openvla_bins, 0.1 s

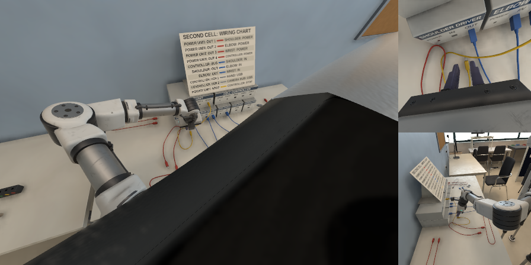R -54 -30 760, -8 33 94, 97 -19 15, 25. Base. Head -37 51. Camera 633, 0 -63 -78

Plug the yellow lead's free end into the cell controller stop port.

129 132 133 128 128 128 58 128 128 128 128 128
